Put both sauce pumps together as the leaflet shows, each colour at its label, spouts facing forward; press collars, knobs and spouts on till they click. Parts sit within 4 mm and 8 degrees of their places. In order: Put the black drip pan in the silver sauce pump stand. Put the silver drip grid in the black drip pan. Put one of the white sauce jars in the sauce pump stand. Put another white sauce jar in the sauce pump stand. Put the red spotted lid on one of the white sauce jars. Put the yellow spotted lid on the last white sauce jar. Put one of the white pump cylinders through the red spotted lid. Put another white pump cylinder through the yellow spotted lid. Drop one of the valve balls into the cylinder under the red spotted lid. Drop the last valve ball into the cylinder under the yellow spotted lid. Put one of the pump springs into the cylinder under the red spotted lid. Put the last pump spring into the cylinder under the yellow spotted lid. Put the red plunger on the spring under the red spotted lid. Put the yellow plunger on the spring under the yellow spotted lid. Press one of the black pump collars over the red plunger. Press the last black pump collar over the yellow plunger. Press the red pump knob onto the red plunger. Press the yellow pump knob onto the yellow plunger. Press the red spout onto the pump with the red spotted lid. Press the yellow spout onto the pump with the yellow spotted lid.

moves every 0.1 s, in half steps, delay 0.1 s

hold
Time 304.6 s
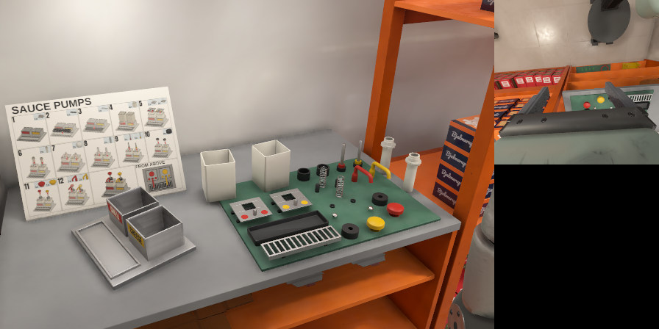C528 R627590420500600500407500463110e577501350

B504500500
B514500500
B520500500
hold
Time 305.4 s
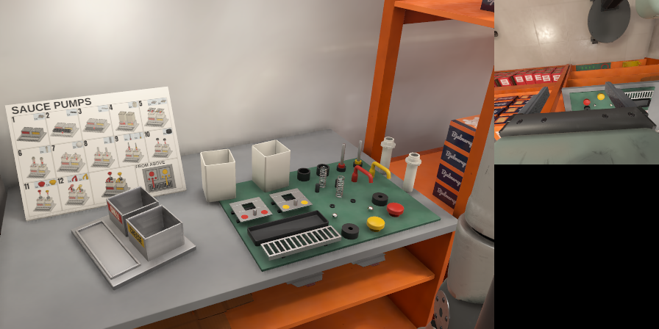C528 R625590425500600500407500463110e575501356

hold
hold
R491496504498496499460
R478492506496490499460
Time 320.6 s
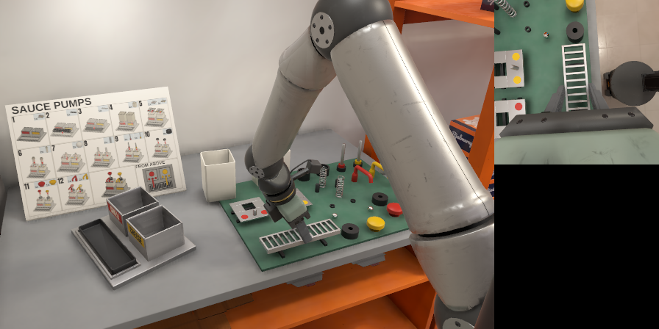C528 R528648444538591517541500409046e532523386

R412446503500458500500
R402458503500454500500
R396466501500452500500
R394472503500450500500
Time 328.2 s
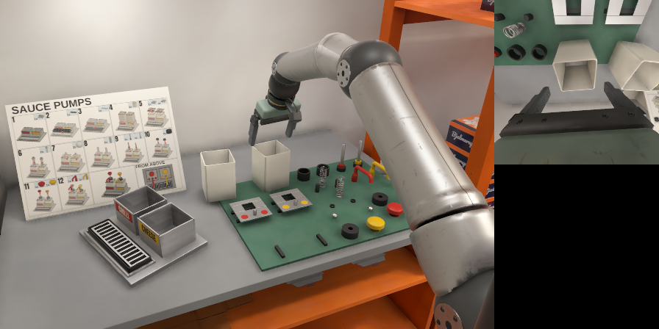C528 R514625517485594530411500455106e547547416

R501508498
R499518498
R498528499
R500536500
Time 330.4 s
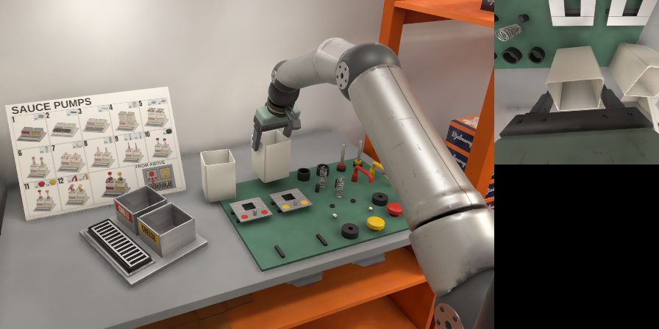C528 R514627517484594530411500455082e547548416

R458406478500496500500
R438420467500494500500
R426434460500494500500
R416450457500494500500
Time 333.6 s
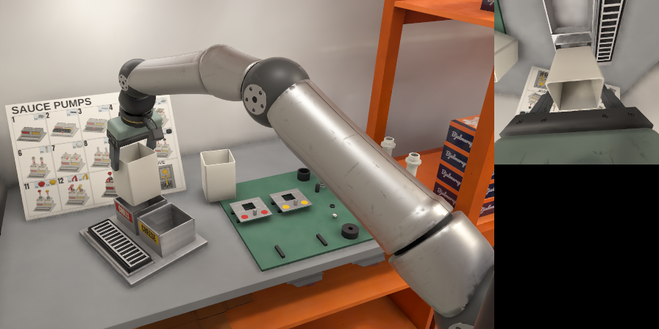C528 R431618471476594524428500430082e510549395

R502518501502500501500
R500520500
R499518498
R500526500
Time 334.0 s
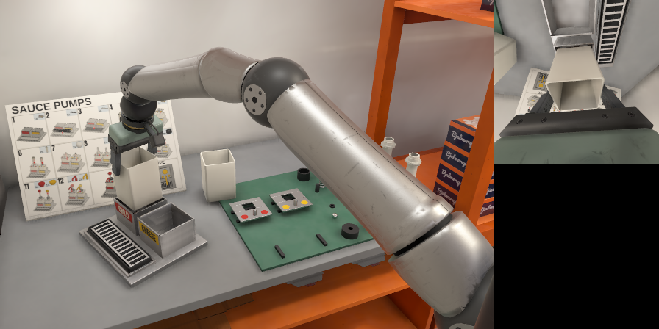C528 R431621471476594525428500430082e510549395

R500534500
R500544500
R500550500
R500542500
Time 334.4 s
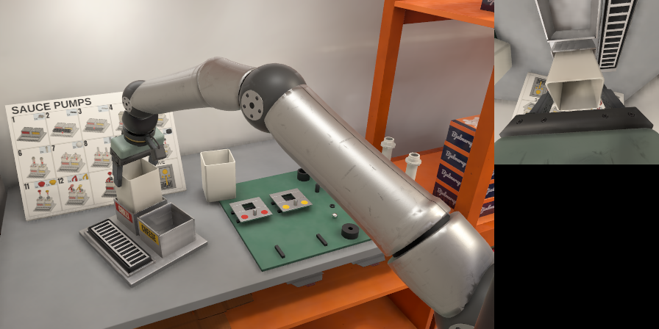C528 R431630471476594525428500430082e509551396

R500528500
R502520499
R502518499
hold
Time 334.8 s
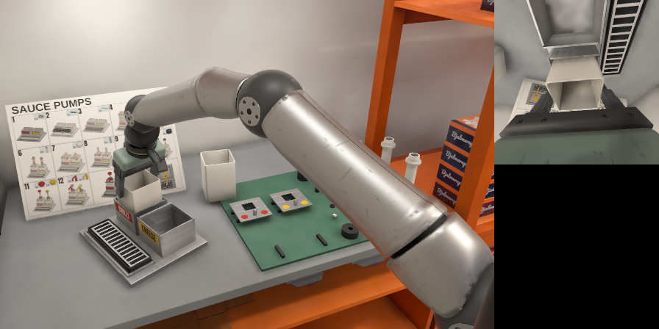C528 R431636471476594525428500431082e508554397

R500502500
hold
hold
R500500500500500500510
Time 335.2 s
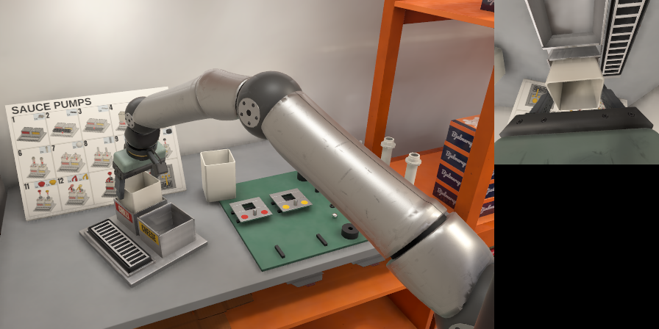C528 R431637471476594525428500430082e508554397

hold
hold
hold
R500492500
R500478500
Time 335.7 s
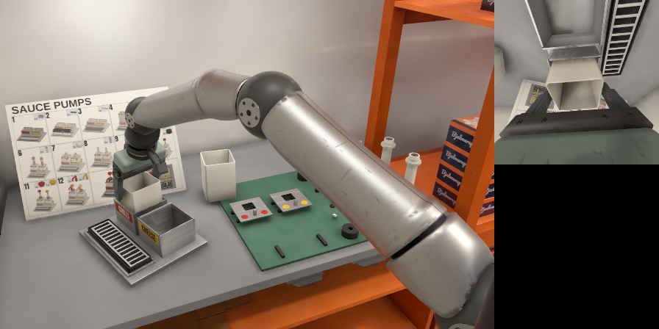C528 R431637471476594525428500431092e508554397

R502462501
R502452501
R514452510498506499500
R535464524496514499500
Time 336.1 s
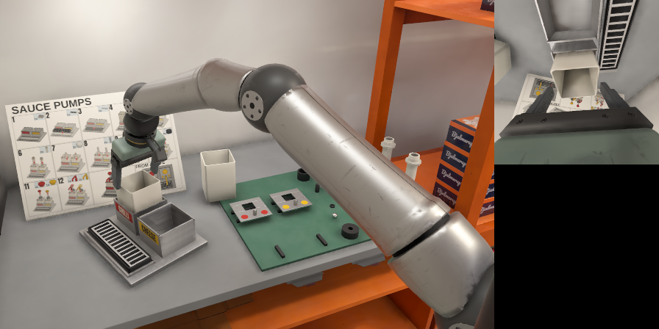C528 R431628472476594525428500431092e509551396

R560480541497522497514
R577490554497530497500
R586498558495534497500
R587502561495532497500
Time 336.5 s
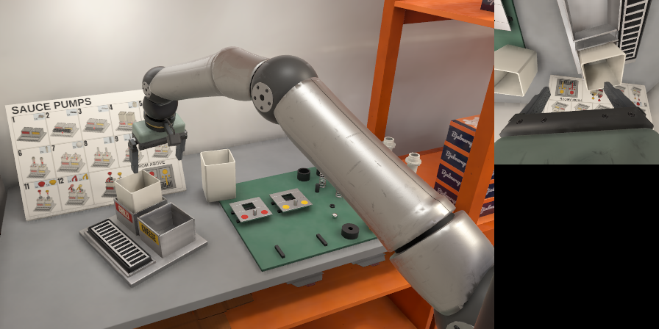C528 R446624481483595527416500446106e513549398

R585506560495530497500
R587506561495528497500
R584508558496524499500
R581506555498522499500
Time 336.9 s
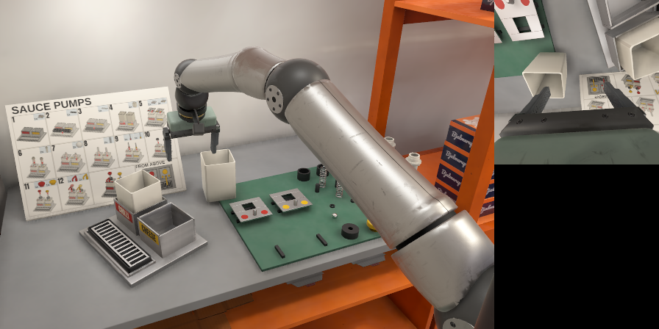C528 R465625495491596526406500467106e518552404

R565504544498516499500
R544504530
R524500517501502498500
hold
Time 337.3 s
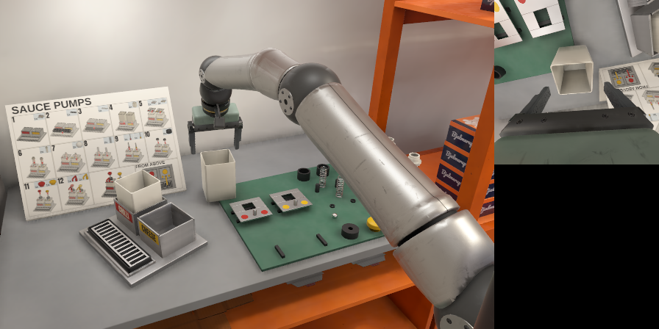C528 R478626504493597525403500476106e524555410

hold
hold
hold
R500508500
R500518500
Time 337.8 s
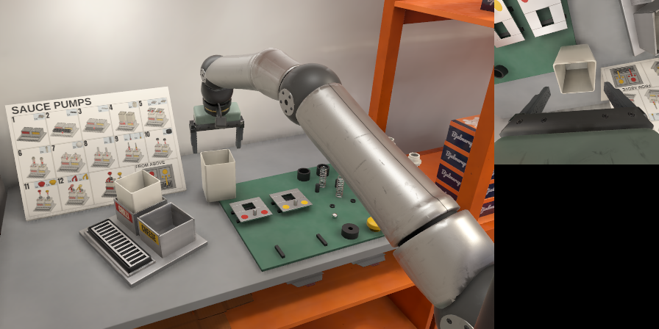C528 R478626504494597525403500476106e524555410

R500528500
R500536500
R500538500
R498534501
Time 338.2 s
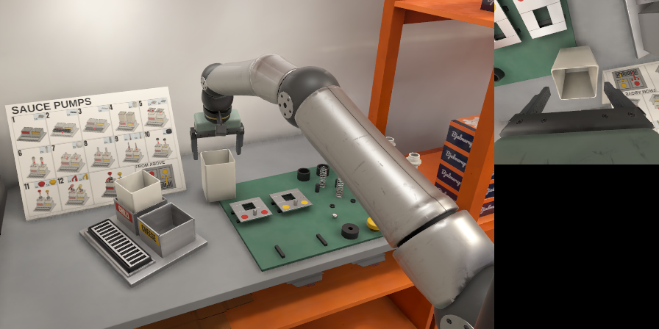C528 R478632504494597525403500476106e524557411

R500526500
R500520500
R500510500
hold
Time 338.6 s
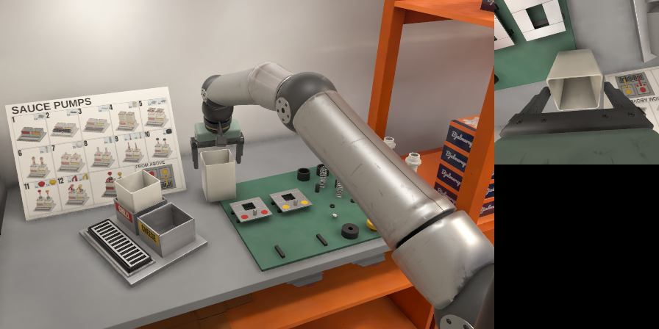C528 R478638504494597525403500476106e523559412

R500500500
R500500500500500500468
hold
hold
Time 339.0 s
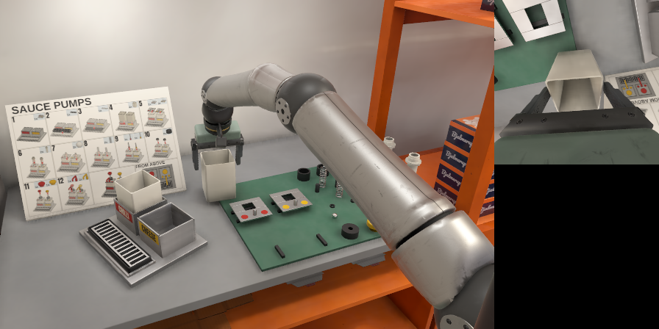C528 R478638504494597525403500476088e523559412

hold
hold
hold
R500500500500500500490
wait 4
R500486500
R501468498
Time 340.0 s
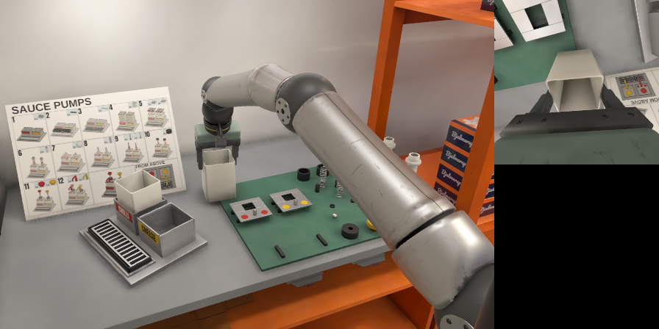C528 R478638504494597525403500476082e523559412

R498442493500498500500
R493422486500496500500
R484410473500492500500
R478412459498488499500
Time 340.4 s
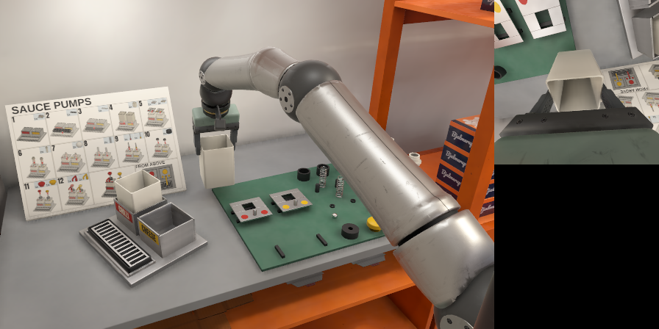C528 R477624502493596525404500474082e524553409

R471420445498484499500
R466432435500482500500
R460442425500480500500
R459452421498478499500
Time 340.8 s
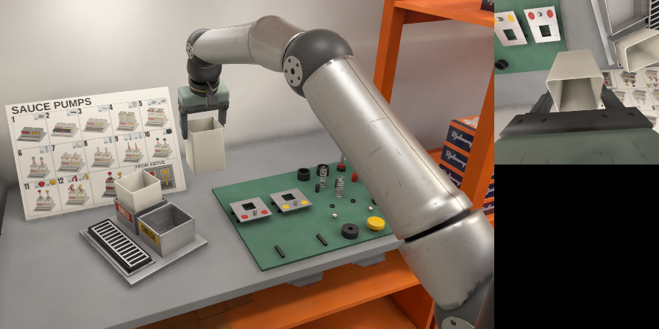C528 R470607488490597524408500461082e525540400

R456464418498476499500
R455474413500474500500
R453488411500474500500
R453500411498474499500
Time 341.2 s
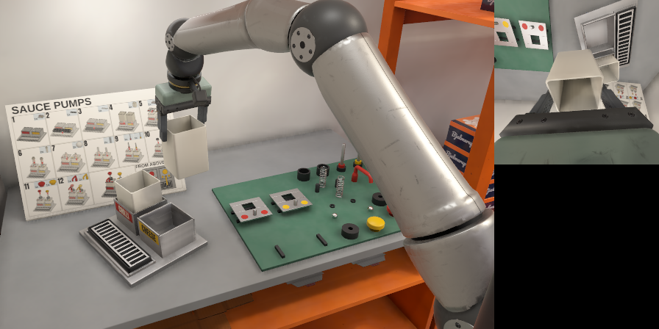C528 R460600469486597522417500444082e525529389

R458522418498478499500
R463540428500480500500
R477558455500488500500
R489568480498494501500
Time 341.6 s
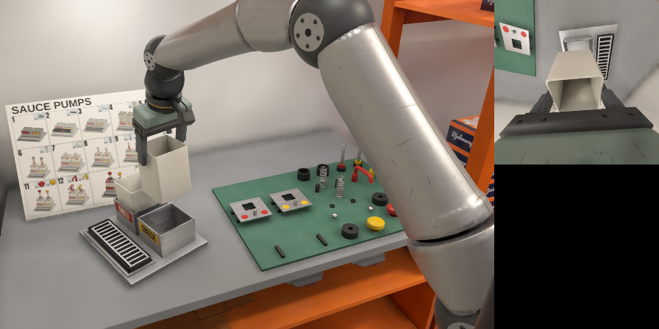C528 R451606452483597519427500432082e525524382

R497558495
R501536498500500500500
R501516498
hold
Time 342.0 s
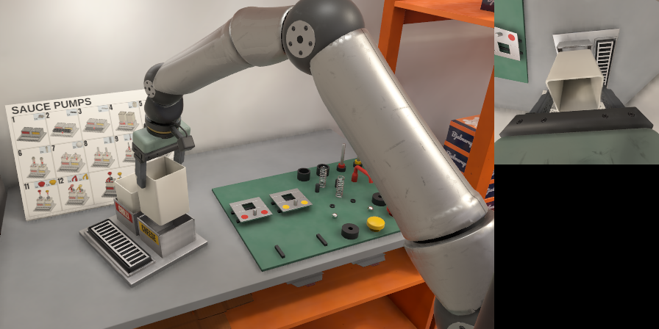C528 R450617451482597518428500431082e522526384

hold
hold
R498508499
R498516501
R499520502
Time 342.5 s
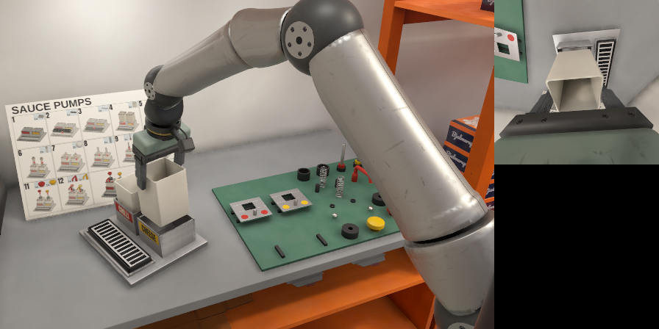C528 R450618451482597518428500431082e522526384

R500520500
R500526500
R500534500
R500544500
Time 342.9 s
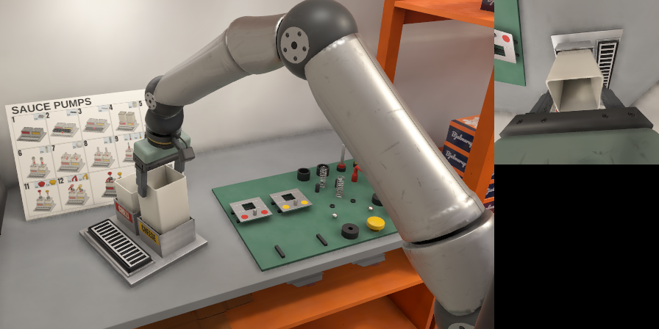C528 R450624451482597518428500431082e521528385

R501548498
R501540498
R500530500
R500520500
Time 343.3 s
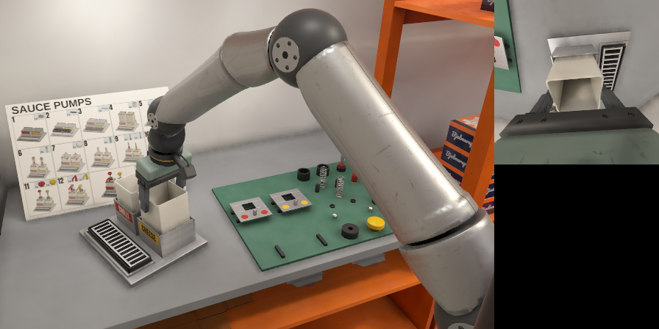C528 R450633451482597518428500431082e518532387

R500516500
hold
R500502500
hold
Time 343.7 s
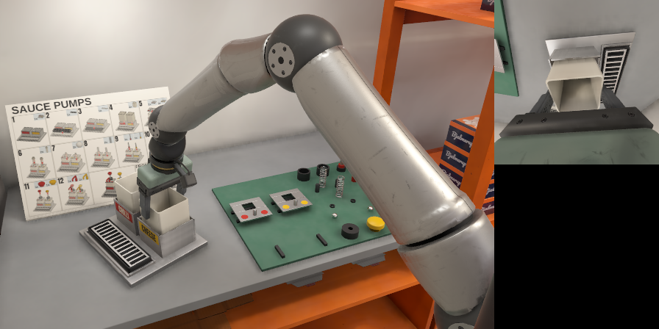C528 R450637451482597518428500431082e518533388

hold
R500500500500500500510
hold
hold
hold
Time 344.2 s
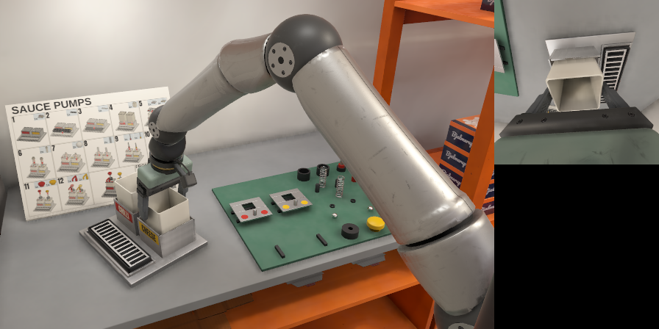C528 R450637451482597518428500431092e518533388

R500498500
R500484500
R500468500
R502454501500502500500
R506450502499506498500
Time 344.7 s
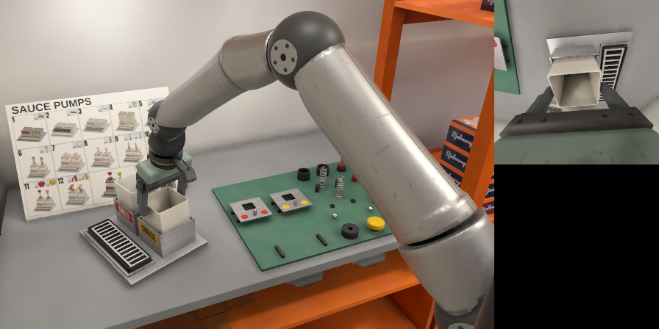C528 R450633451482597518428500431092e518532387

R517460507495522495500
R529476514489538493510
R539488519486550492500
R544494520484556491500
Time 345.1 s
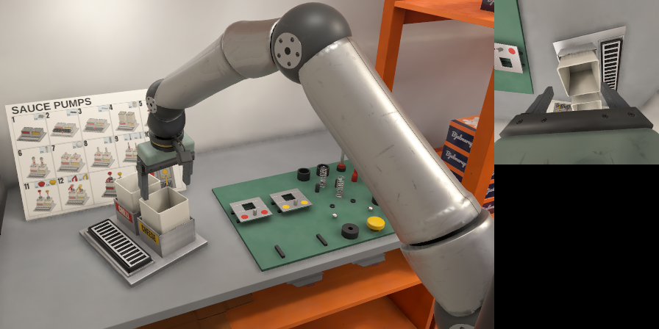C528 R454625453488598516418500443102e519529385

R545498518483558493500
R547500519483558495500
R544502520482558497500
R544506520482558499500
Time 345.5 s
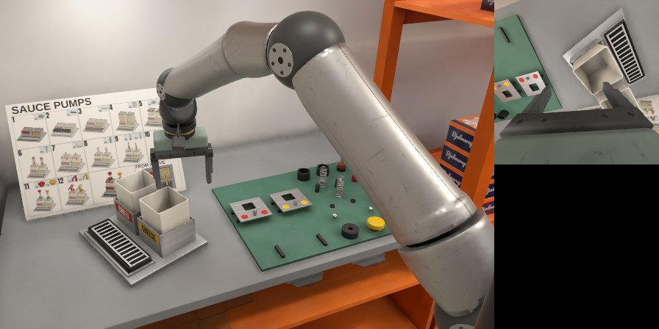C528 R464624457498600506401499485102e518532388

R544510520483558502500
R544510520482558504500
R544512520482558506500
R546516523483558508500
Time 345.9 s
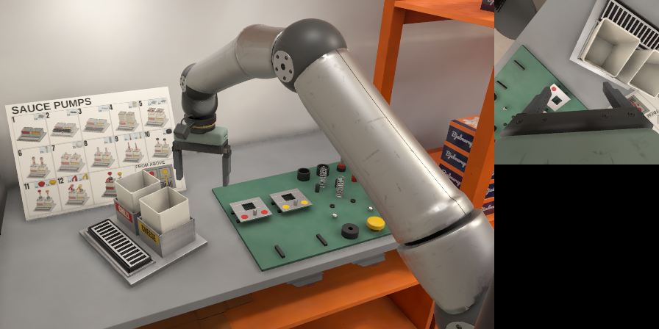C528 R474625461497600493405500530102e521536394

R545518524485556510500
R547524527485556510500
R550532530487558511500
R553540533490556514500
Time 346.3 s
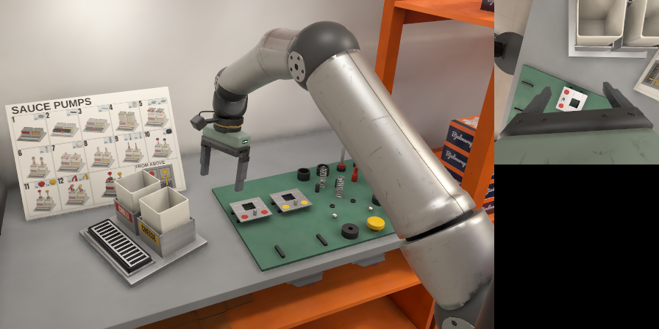C528 R484630467485598484428500569102e527538400

R555552533492550514500
R553560533493540511500
R537552522497524505500
R522536512
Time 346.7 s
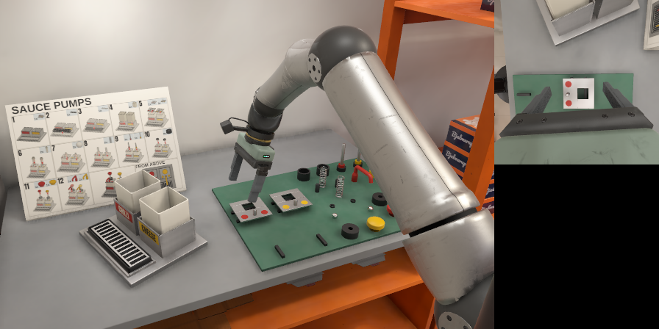C528 R496641474470594486459501591102e535541407

R509516505501502502500
hold
hold
R500500500
